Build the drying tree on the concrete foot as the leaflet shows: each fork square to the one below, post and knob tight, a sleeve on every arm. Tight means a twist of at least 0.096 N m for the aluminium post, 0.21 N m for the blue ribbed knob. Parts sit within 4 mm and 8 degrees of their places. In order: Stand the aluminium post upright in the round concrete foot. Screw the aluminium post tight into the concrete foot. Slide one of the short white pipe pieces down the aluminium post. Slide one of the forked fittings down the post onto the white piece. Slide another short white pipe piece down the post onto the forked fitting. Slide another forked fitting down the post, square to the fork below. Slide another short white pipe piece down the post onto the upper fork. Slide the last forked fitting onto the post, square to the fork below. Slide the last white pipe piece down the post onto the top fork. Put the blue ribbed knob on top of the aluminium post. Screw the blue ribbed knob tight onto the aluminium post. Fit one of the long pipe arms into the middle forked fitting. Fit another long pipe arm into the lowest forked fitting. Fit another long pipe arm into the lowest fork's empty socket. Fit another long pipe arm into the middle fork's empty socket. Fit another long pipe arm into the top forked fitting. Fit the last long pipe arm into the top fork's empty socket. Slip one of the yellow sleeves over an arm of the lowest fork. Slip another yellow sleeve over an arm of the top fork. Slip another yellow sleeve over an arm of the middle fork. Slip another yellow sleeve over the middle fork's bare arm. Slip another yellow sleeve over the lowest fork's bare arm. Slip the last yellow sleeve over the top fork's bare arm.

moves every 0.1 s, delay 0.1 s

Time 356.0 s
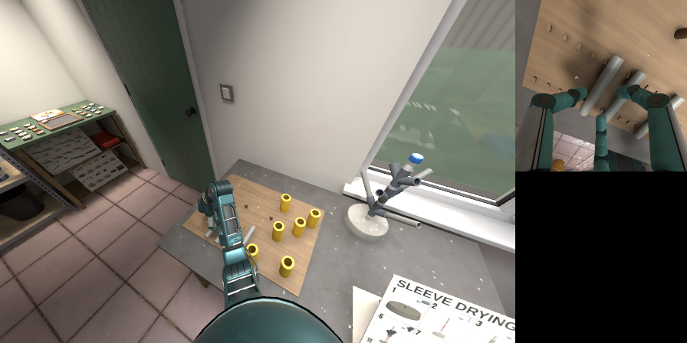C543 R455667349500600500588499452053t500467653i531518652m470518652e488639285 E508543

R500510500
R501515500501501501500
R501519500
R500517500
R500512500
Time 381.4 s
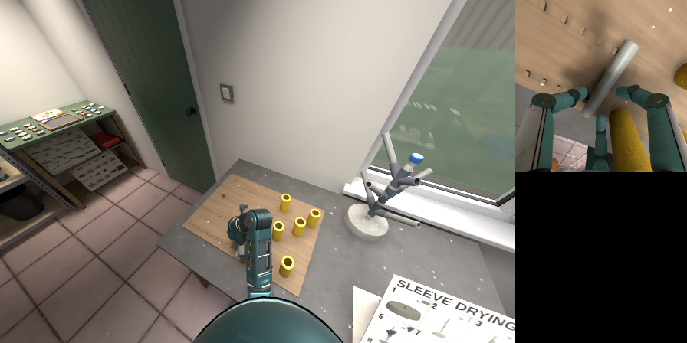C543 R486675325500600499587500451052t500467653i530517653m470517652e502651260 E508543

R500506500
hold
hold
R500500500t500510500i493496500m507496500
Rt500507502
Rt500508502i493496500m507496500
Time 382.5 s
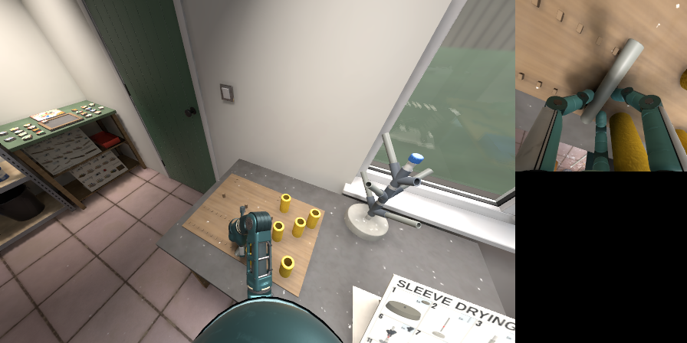C543 R486677326500600500587500451033t500479655i523513653m476514654e502651260 E508543

Rt500519491i498499499
Rt500520490i497498499m509495497
Rt500520490i496498498
Rt500520490i495497498
hold
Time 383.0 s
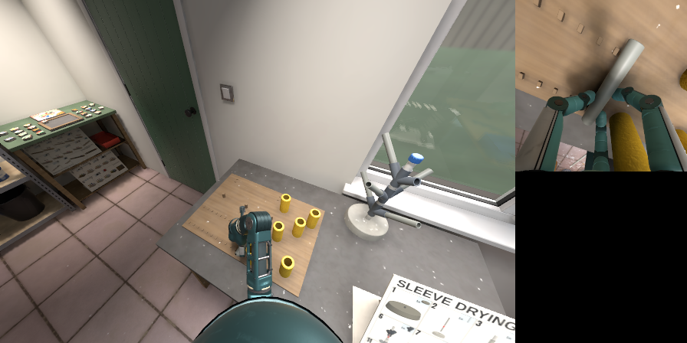C543 R486677326500600500588500452032t500481654i523513653m476514654e502651260 E508543

R500497500
R500491501
R501482504502501499500
R501473507505503498500
R503464514510506495500
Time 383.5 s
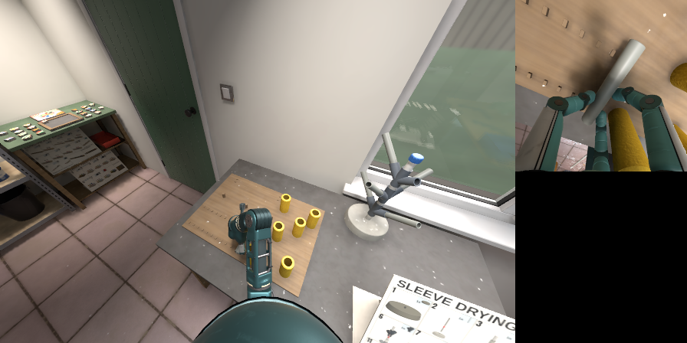C543 R486669327502600503586500450032t500481654i523513653m476514654e502650263 E508543

R507458522515508492500
R516457526520509489500
R527459527522508485500
R539465523521505481500
R549471517517502477500
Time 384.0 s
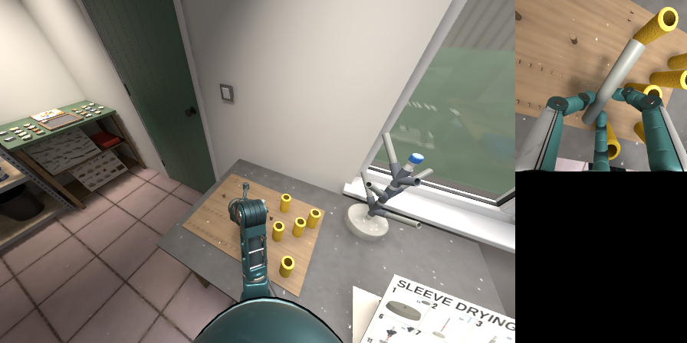C543 R499647341527589536579501439032t500481654i523514653m476514654e500648270 E508543

R555477511512500473500
R558479507508498471500
R559480502503498471500
R559479499500499472500
R557476496497500473500
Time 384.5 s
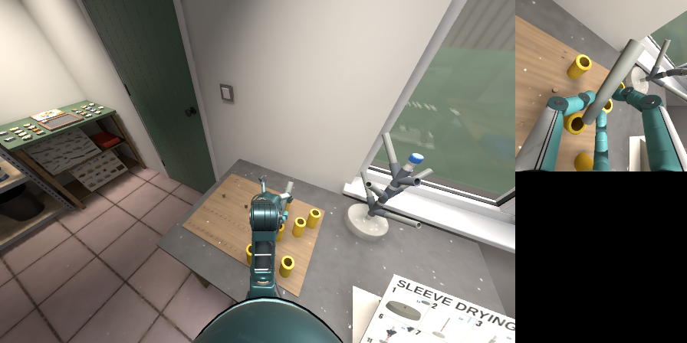C543 R532634345565559547573468439032t500481654i523514653m476514654e504648269 E508543

R557474493495502473500
R556473491493503474500
R555472489492503475500
R555472486489502474500
R554472484487502474500
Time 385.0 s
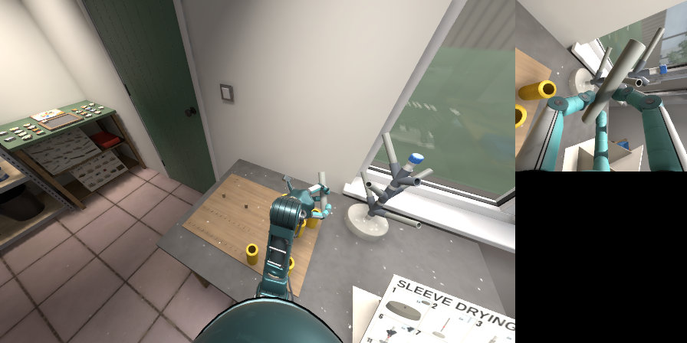C543 R563617339588527539545430445032t500481654i523514653m476514654e511646273 E508543

R554472482484501474500
R553472481482501475500
R551470480481502478500
R550468480481503481500
R550467481482504482500
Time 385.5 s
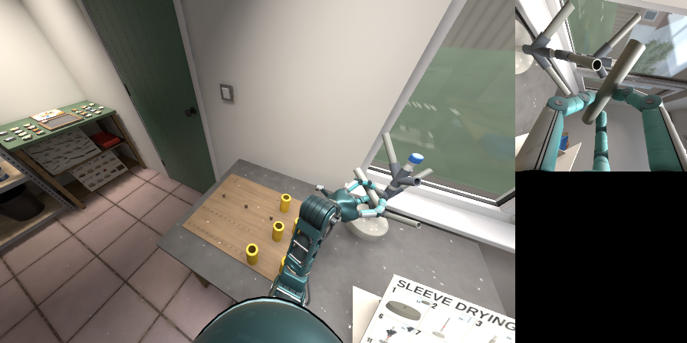C543 R592600328594498533507404473032t500481654i523514653m476514654e523642277 E508543

R551466481482505482500
R552469483480505482500
R553475486478505481500
R551485490475504481500
R546494494474503483500
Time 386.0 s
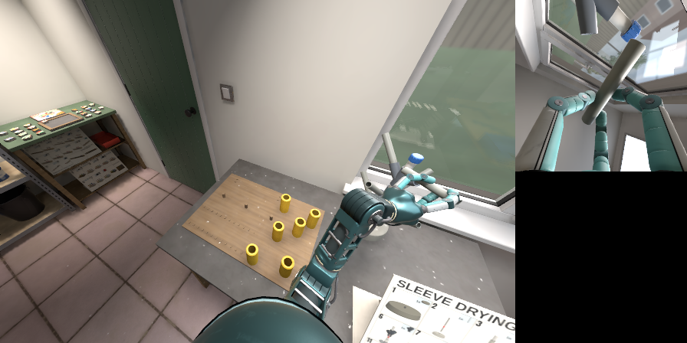C543 R621585319593477530472405514032t500481654i523514653m476514654e537636278 E508543

R533502499478502488500
R520508504485501492500
R508509507492500496500
R501506506
R499503504
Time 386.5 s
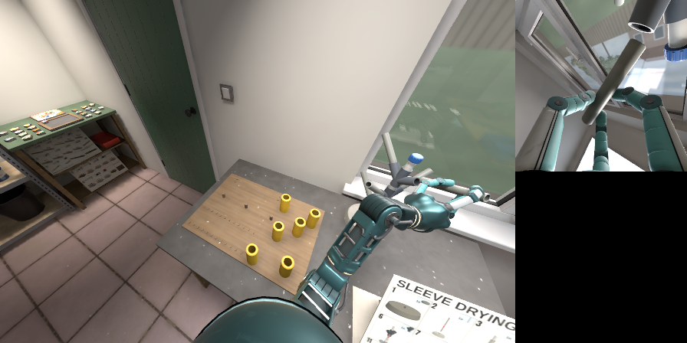C543 R631587321590473535460416537032t500481654i523514653m476514654e540636276 E508543

hold
hold
hold
R500501500
R500503500500499500500
R499505502
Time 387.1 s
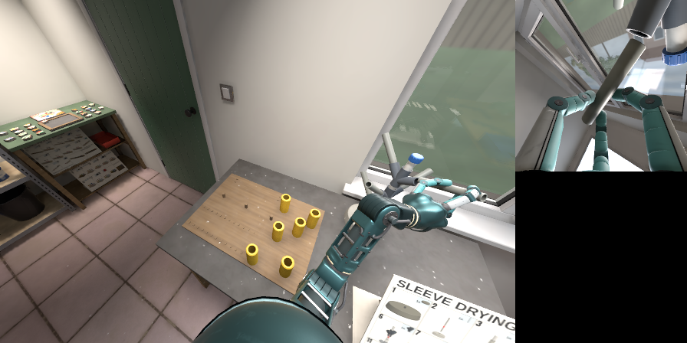C543 R631588321590473536460416536032t500481654i523514653m476514654e539636275 E508543

R498506505
R499506504499500500500
R500505501498500499500
R499501502494500498500
R498496505490500498500i498499499
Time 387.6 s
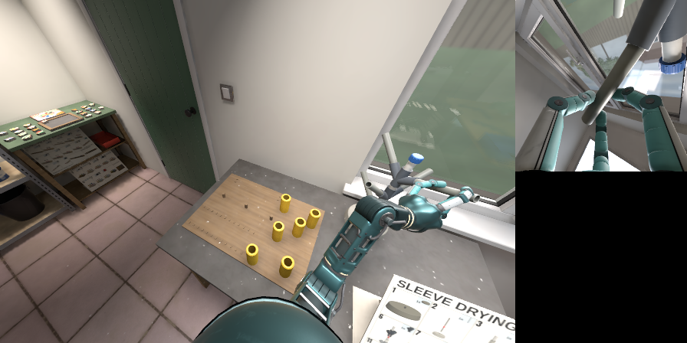C543 R631591323589473537459418540032t500482654i524514653m477513654e538637275 E508543

R498496509490500498500
R498498511491500498500
R498500511493500499500
R498502511495500499500i497498499
R498503508497500499500
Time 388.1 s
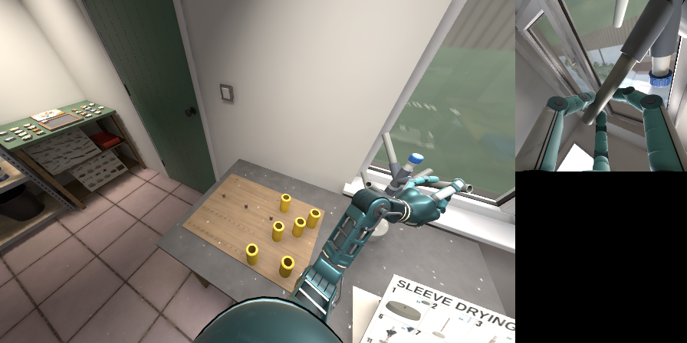C543 R630590329588477541457426552033t500482654i524514653m477514654e538635279 E508543

R498503505
R499502503
hold
hold
Rt500494498i507504500m493504500
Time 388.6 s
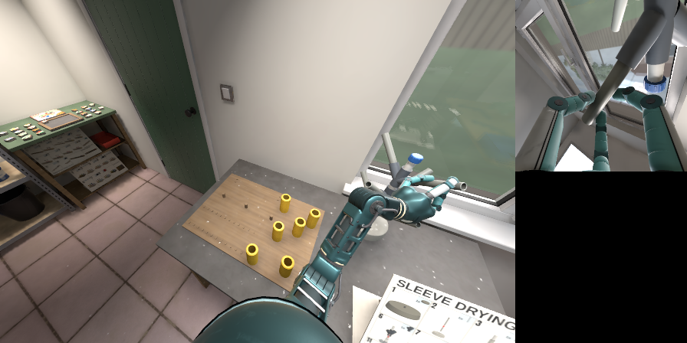C543 R629591330588477541456427552033t500482654i524514653m476514654e537635279 E508543

hold
Rt500494498i506504499
Rt500491499i504502500m495503500
Rt500488501i501500500m499500500
Rt500492501i499500500m501500499
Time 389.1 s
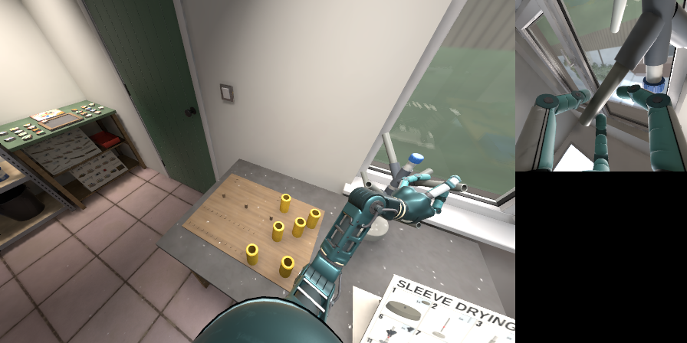C543 R629591330588477541456427552052t500469651i531518652m469518654e537635279 E508543

R500500500t500497501
hold
Rt500501500m500500499
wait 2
R495501497
R489502495
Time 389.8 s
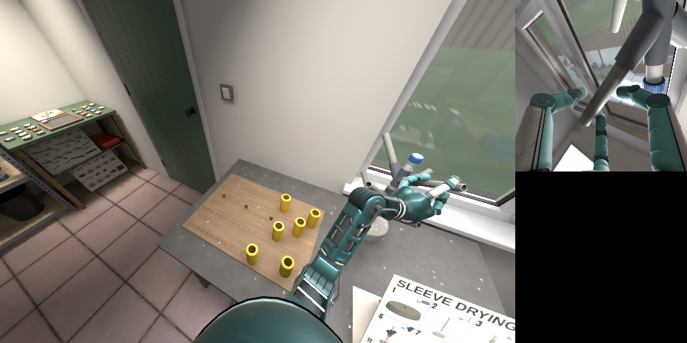C543 R628591330588477541456427552052t500467652i531518652m470517652e537636279 E508543

R478502496497498501500
R467501498493496501500
R455498505486492502500
R447498513480489502500
R442503520475486501500
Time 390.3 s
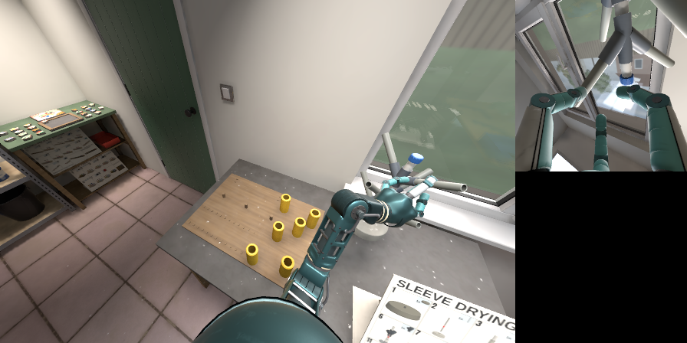C543 R608592332583489554452437561052t500467652i530518652m470517652e529640278 E508543

R440510524472485500500
R441519524469486498500
R443526523468488496500
R445532522466488496500
R448537520464489496500
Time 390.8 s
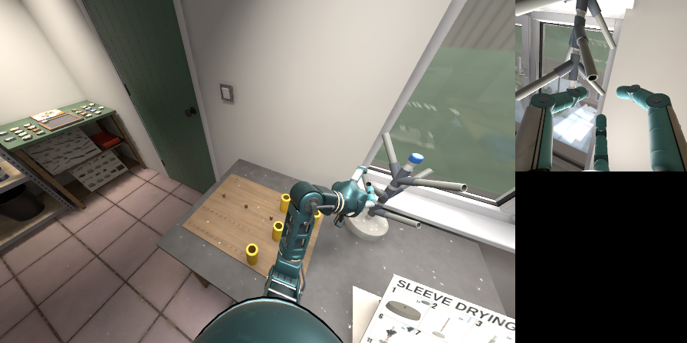C543 R576604344568524569434479572052t500467652i530518652m470517652e515641282 E508543

R452541517462488497500
R454542516462488499500
R454540514462487501500
R454537513461487502500
R452533512461486501500
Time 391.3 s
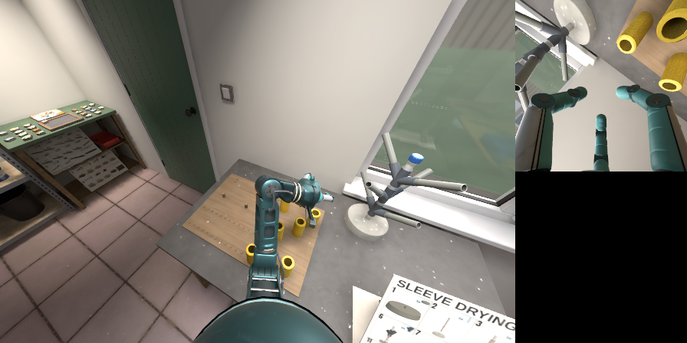C543 R549628352554569549418528551052t500467652i530518652m470517652e503640287 E508543

R454527511464485500500
R471515506478490500500
R491505501493497501500
R500500500
hold
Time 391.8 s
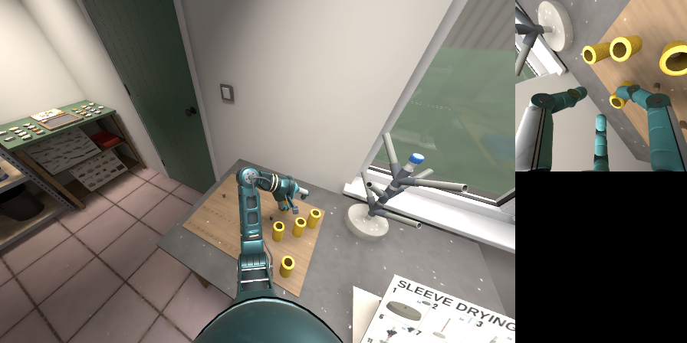C543 R536636354548583529413541527052t500467652i530518652m470517652e498636291 E508543

R497502501498499500500
R478511503485493497500
R458520505470486494500
R452524503464484492500
R455527499463485491500
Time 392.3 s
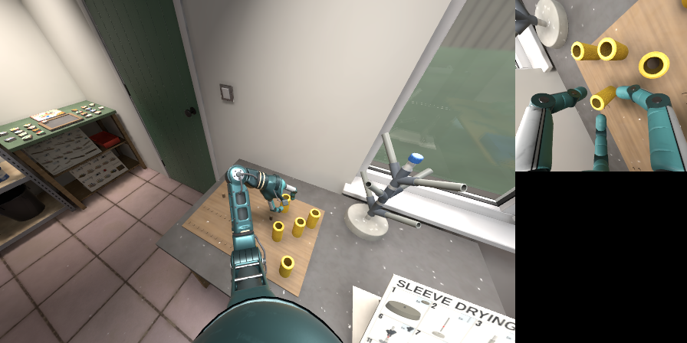C543 R522643355552585505415552494052t500467652i530518652m470517652e490633294 E508543

R462529493462486491500
R469531487462487492500
R478531483462489493500
R484529480461490493500
R490525479461489492500
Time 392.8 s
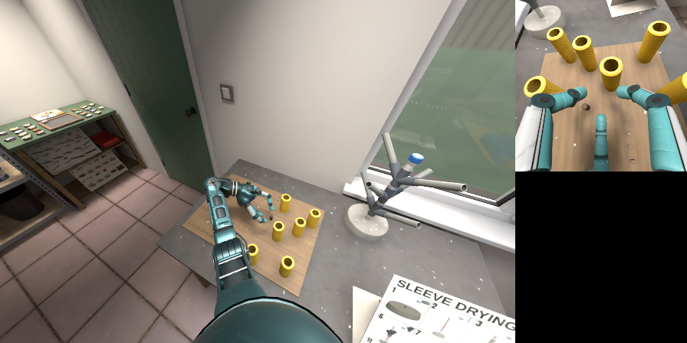C543 R507659346568562462431539439052t500467652i530518652m470517652e480628296 E508543

R494521480462488491500
R496516483466488490500
R497512486471489491500
R499508491479492494500
R500505495487494496500
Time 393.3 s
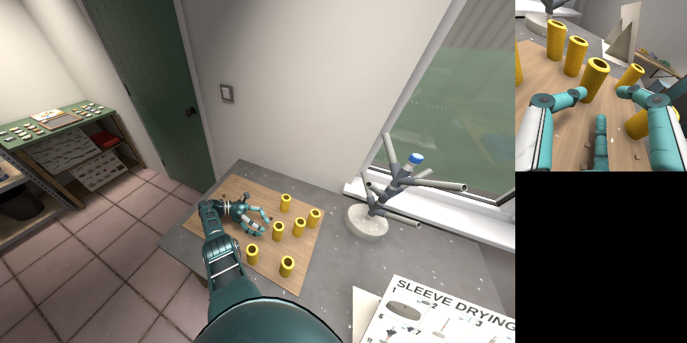C543 R505665338585521452450504413052t500467652i530518652m470517652e474626297 E508543

R500502498494497498500
R500501499
hold
hold
Rt500487500i493496500m507496500
Rt500479502i494497502m506497502
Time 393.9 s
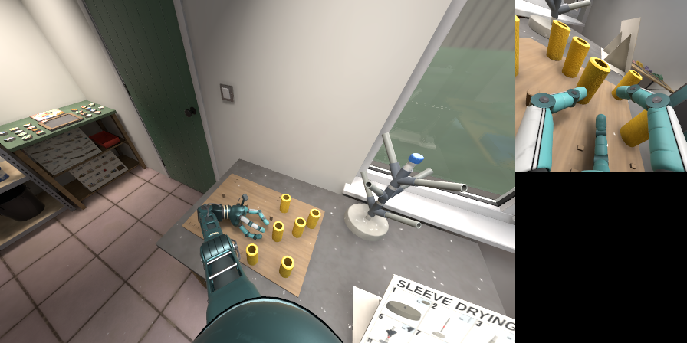C543 R505666337587517453452500412052t500463652i529517652m471516652e473626296 E508543

Rt500479501i494497501m506497501
Rt500482499i494497501m506496501
Ri493496500m508495500
Rt500494499i492495499m508495499
Ri492496499m507496499
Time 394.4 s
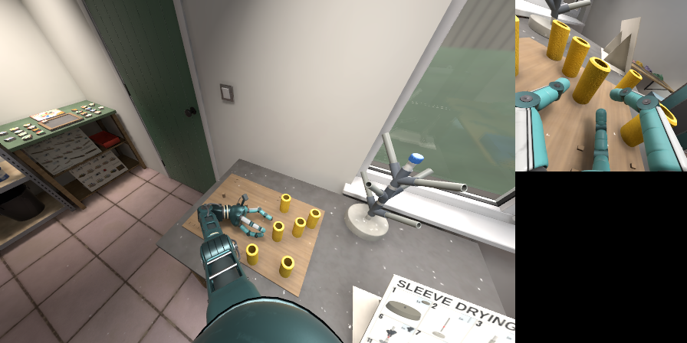C543 R505666337587517453452500412053t500437652i519511654m482510654e473626296 E508543

Ri495497499m504498499
hold
hold
R506501497
R513503494
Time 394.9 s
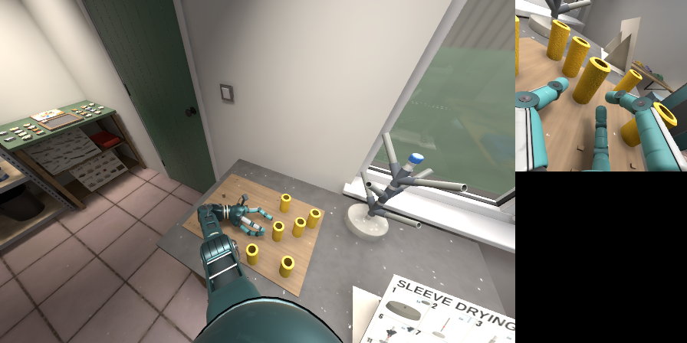C543 R506666337587517453452500412047t500437652i514508653m486508653e475627295 E508543

R521504490
R525504487
R522503488500499500500
R516502492
R508501496
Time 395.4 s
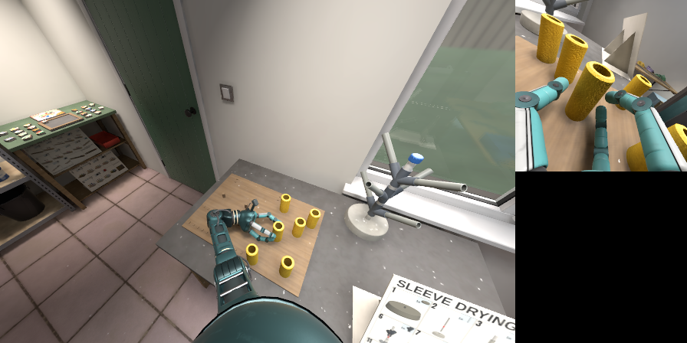C543 R517668331587518454453500412047t500437652i514508653m486508653e483639284 E508543

hold
hold
R501501499
R503502498500501499500
hold
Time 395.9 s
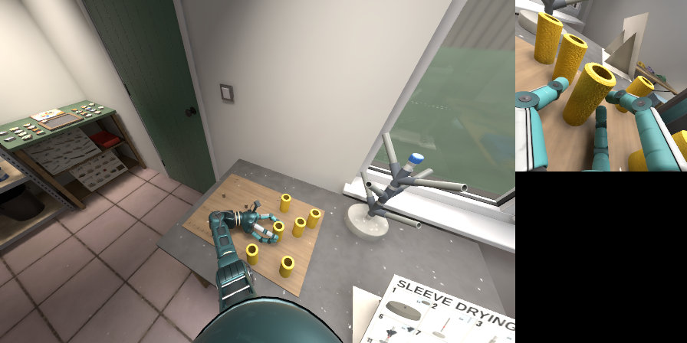C543 R518669330587517453452500412047t500437652i514508653m486508653e484639284 E508543

hold
hold
Rt500521500i494497500m506496500
Rt500520500
Rt500519500i494497500
Rt500516499i495497499m505497498
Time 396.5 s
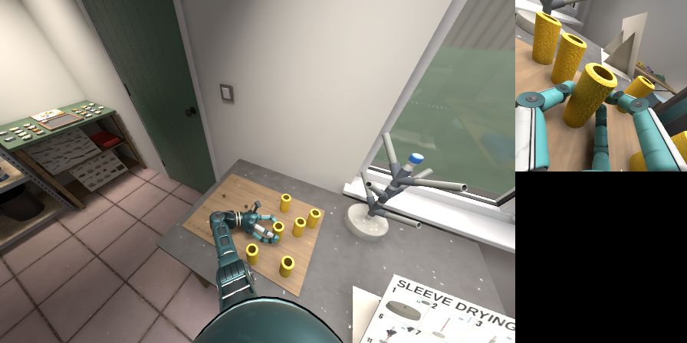C543 R518669330587517453452500412032t500452653i510506653m489506654e484639284 E508543

Rt500517498i493496497m509495496
Ri490494496m511494495
Rt500516498i489494495
Ri488493493m512493493
Rm512493493
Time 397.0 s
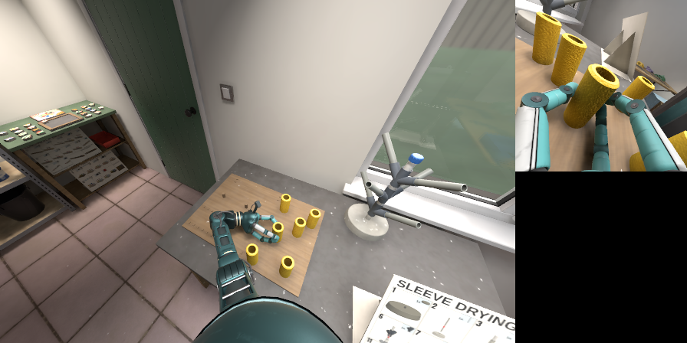C543 R518669330587517453452500412029t500453654i509505654m490506654e484639284 E508543

hold
hold
R500496500
R499491501501500501500
R495484505505501503500
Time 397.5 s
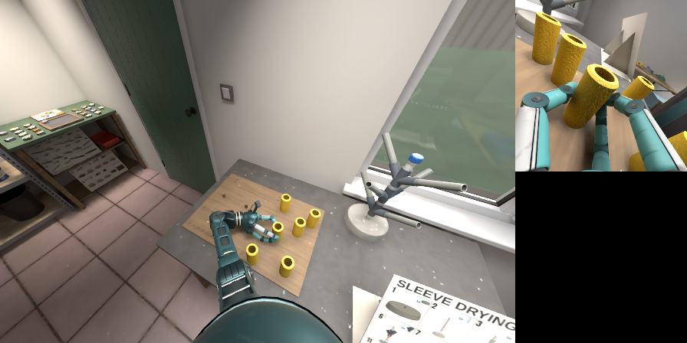C543 R518667330587517453452500412027t500453654i507504653m491505653e484640283 E508543

R489480510510502505500
R481480519518504509500
R475483527525507514500
R473488534529510518500
R476494537530512521500
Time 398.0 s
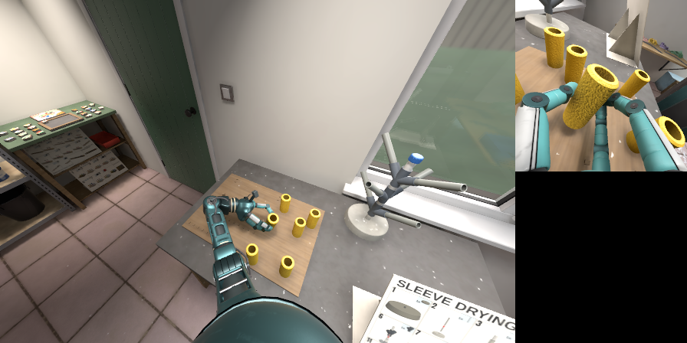C543 R509659340577547457443518420027t500453654i507504653m491505653e480632292 E508543

R483498538530514522500
R491502539530516523500
R498504539529518523500
R503504539528520522500
R508503539527522521500
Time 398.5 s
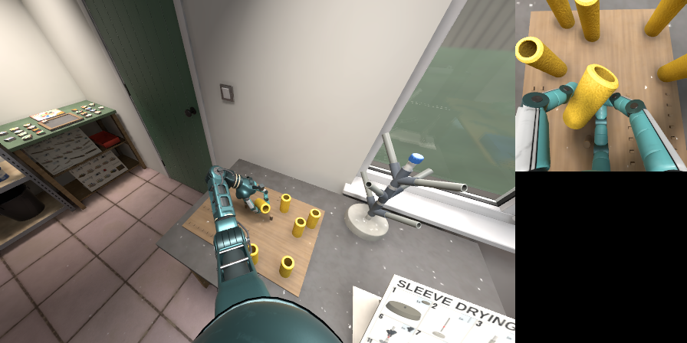C543 R501661362536591480414525456027t500453654i507504653m491505653e484621305 E508543

R513501538527524520500
R517496537526526518500
R520491535526527516500
R524487533525529513500
R528484531525531512500
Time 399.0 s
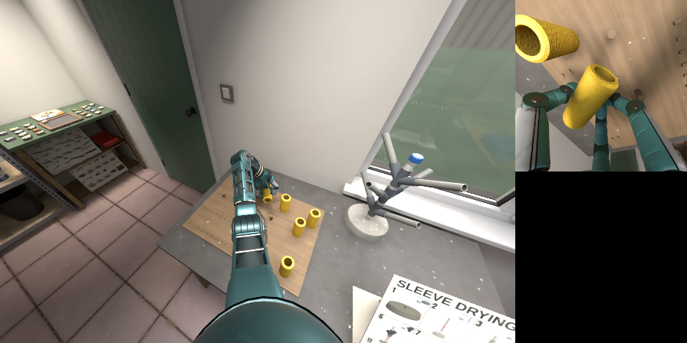C543 R509659384503598520400501510027t500453654i507504653m492505653e497616310 E508543

R532480528524532510500
R535479524523532507500
R540478520523533506500
R541480516521531505500
R527488509513520503500
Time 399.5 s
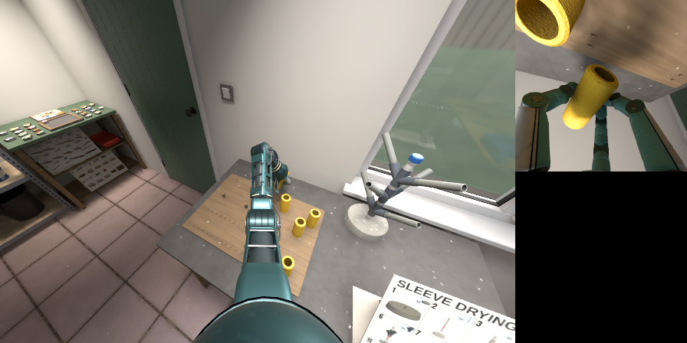C543 R529648399513581557425470559027t500453654i507504652m492505653e506613313 E508543

R509496502
hold
hold
hold
hold
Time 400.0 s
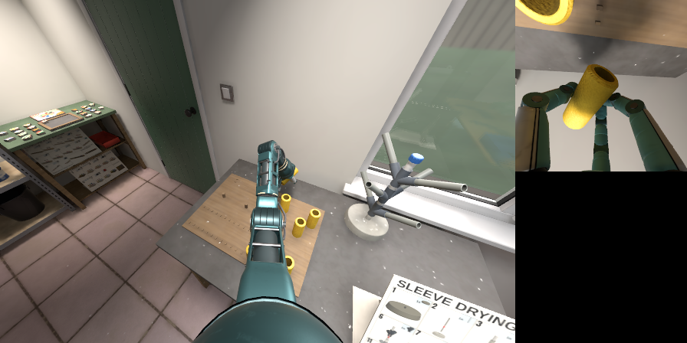C543 R533645400519577561433465565027t500453654i507504652m492505653e507613313 E508543

R523494504511514502500
R545488508521528505500
R553487507524531507500
R553487506525531508500
R551486504527530508500
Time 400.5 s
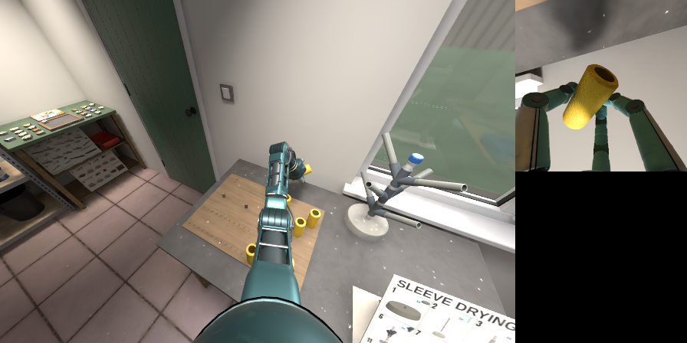C543 R555640404543556571469436570027t500453654i507504652m492505653e514613312 E508543

R547484503527529508500
R543482503528528509500
R541480503529528509500
R540479501529527510500
R539478500529526510500
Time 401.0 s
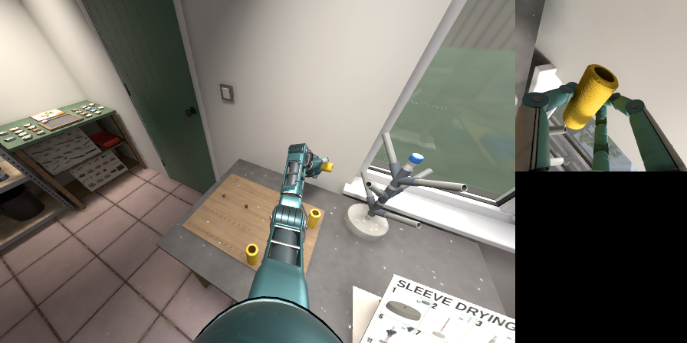C543 R580629405573529562512406531027t500453654i507504652m492505653e523609312 E508543

R540477498530526510500
R542478495530526511500
R544480491529525511500
R545482488528523511500
R540489487524519510500
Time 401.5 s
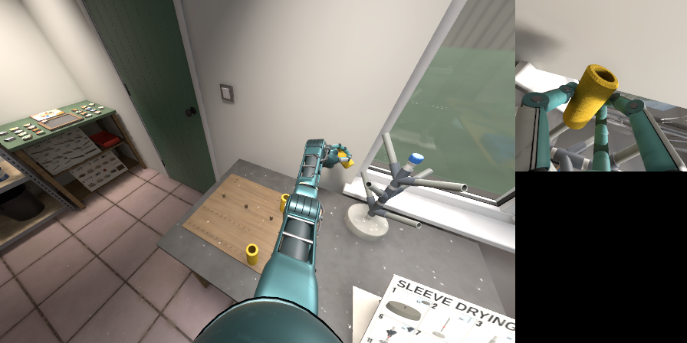C543 R605617401592519534530411466027t500453654i507504652m492505653e532598314 E508543

R533494488519515508500
R521499492512509505500
R511501496506504502500
R504502499
hold
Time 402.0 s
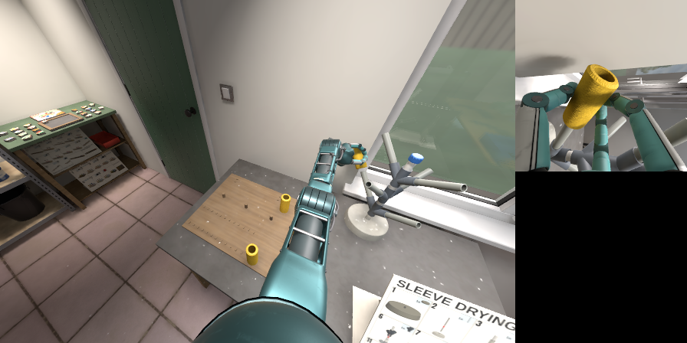C543 R615616396595521523530423444027t500453654i507504652m492505653e537593314 E508543

hold
hold
R502501498499500501500
R504502497498500502500
R503503496
R502504495
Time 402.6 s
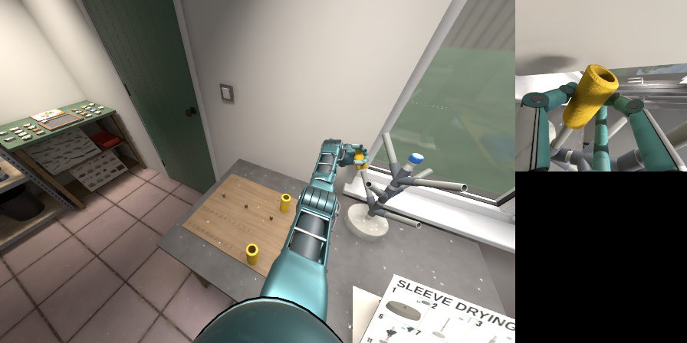C543 R617617396595523523531422445027t500453654i507504652m492505653e538593313 E508543

R502507492
R502509489
R504513484
R505516480500501500500
R505518479
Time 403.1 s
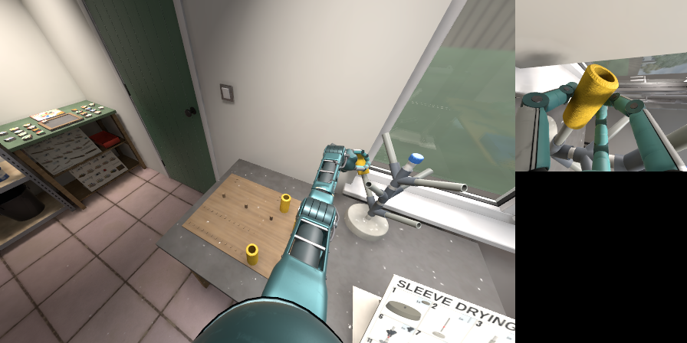C543 R618623389595523523532422445027t500453654i507504652m492505653e538606308 E508543

R505518479
R505518479
R505517479
R504515482
R504513485
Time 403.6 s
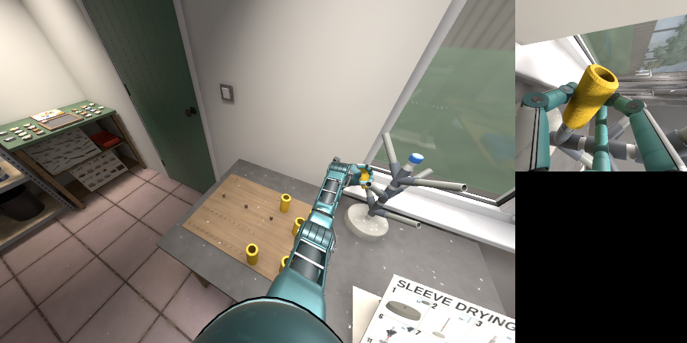C543 R621632378595523522532422445027t500453654i507504652m492505653e538618299 E508543

R503509489
R501506493
hold
hold
hold
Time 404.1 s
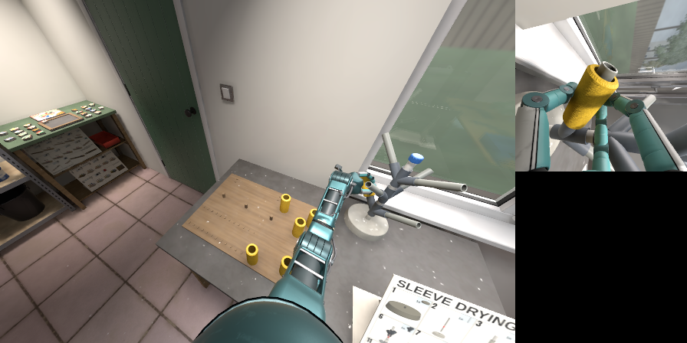C543 R622636374595523522531422445027t500453654i507504652m492505653e538622296 E508543

R500500500
Rt500493500i506503500m494503500
Rt500480499
Rt500480499m494503500
Rt500480497i507504500m495503500
Rt500495498i503502500m499501500
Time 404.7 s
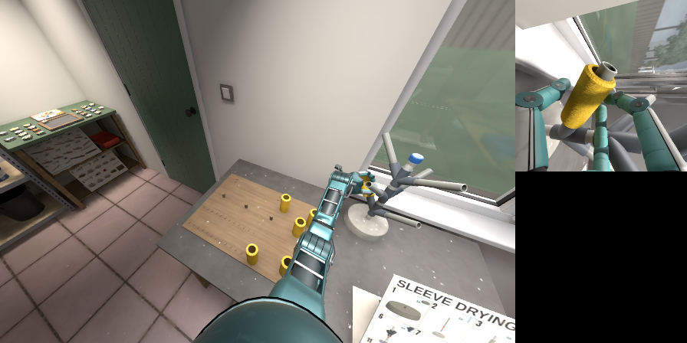C543 R622636374595523522531422445048t500433653i512507652m486508653e538621296 E508543

Rt500503499i501501500
Rt500507500
Rt500505501
Rt500503501
hold
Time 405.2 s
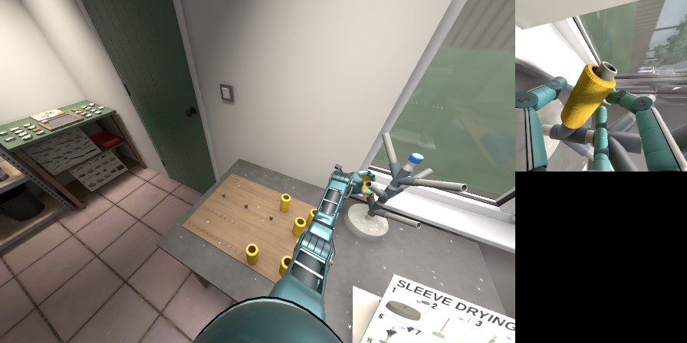C543 R622636374595523522531422445048t500436653i514508652m486508653e538621296 E508543

Rt500501500
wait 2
R496499499
R489497497
R479495496499499500500
R470494497499498499500
R462495501496496496500
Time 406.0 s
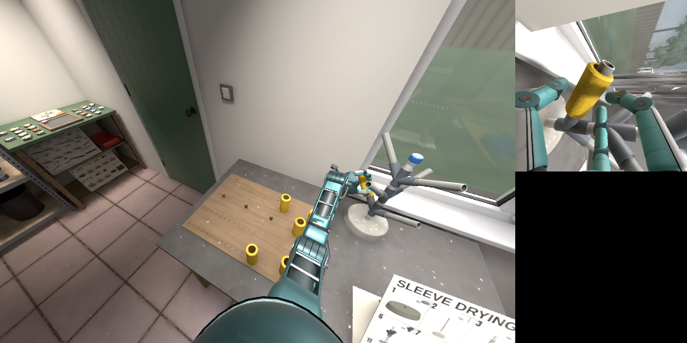C543 R613634372595523524532422446048t500436653i514508652m486508653e533626294 E508543

R456496507491491493500
R449500516486485489500
R445503523482481486500
R442503525481478484500
R441504525480476482500
